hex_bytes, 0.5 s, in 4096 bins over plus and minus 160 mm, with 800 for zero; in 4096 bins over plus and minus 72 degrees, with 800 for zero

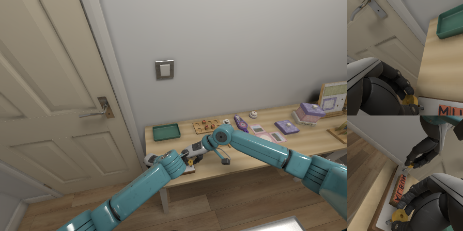R 81 600 302, 0 100 0, -100 0 2, 18, tips 15 31 124, 24 65 125, 7 65 124. L -81 600 268, 0 100 -1, 82 -1 -57, 16, tips 16 -32 124, 24 -62 125, 7 -65 125. Base. Head -11 44. Camera 669, 0 70 71, 100 0 0

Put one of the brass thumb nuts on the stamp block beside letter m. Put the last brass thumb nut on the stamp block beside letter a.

8137CF8AC800800800F7B80080080080080080080080080083D8268AF800800800FCB800800800800800800800800800800800800800800
